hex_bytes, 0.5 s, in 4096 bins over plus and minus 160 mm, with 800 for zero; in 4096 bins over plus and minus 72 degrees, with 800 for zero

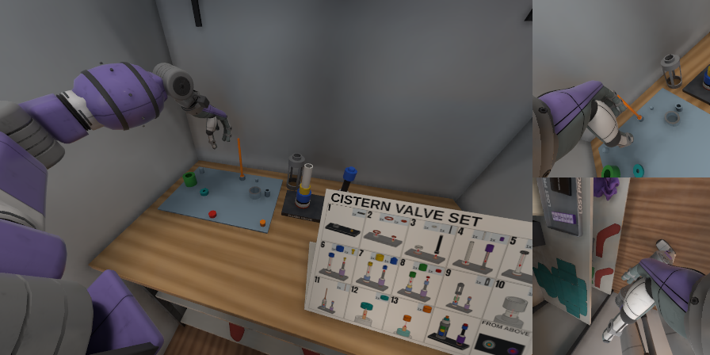R 122 663 -101, -75 13 65, 22 97 6, 96, tips 15 -12 123, 21 106 124, 4 106 125, -13 107 122. L -156 270 557, 1 100 0, -46 0 -89, 46, tips 16 -16 124, 24 -77 125, 6 -77 125, -10 -40 66. Base. Head 35 37. Camera 1340, 0 61 79, 100 0 0

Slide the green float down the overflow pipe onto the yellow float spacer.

80080080080080080000080080080080080080080080080080080080080080080080080080086580080080080080080080080080080080080077F900892800800
